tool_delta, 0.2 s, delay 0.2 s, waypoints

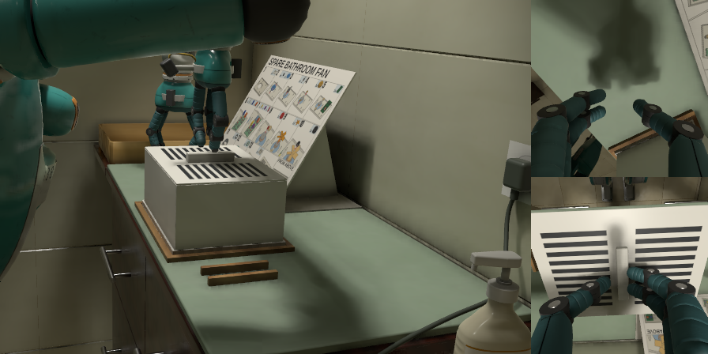R -78 197 985, 1 100 1, -37 -1 93, 19, tips 0 -19 144, 12 17 146, -12 17 146. L -169 277 1231, 0 100 0, 97 0 -24, 33, tips 0 26 146, 12 -25 147, -12 -25 147. Base. Camera 362, 1 25 97, 100 -6 0

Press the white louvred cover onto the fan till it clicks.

R508430480499501500505t500498501i500502501m500503501 L500500500500500502501t500500500i500500500m500500500 B499500500
